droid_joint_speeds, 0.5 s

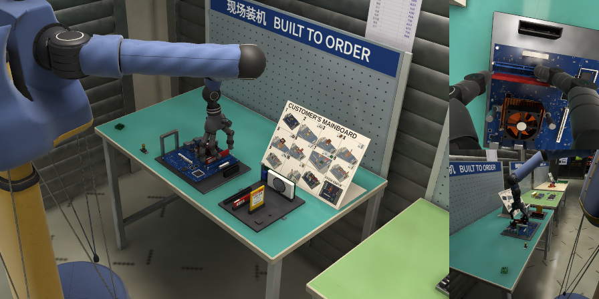R joints 89 49 -118 111 -73 -16 -27, 631 -369 60, -1 -19 -98, -100 1 1, 101, tips 0 -67 176, 15 25 177, -15 88 174. Torso joints 842. Base. Camera -777 -1670 1309, 62 56 -54, 67 -74 1

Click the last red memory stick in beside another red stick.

[0.07, 0.30, -0.06, 0.24, -0.02, -0.08, -0.07, 0.04, 0.000, -0.028, 0.002, 0.000, 0.094, 0.002, 0.000, 0.003, 0.006, 0.000, 0.000, 0.000, 0.000]
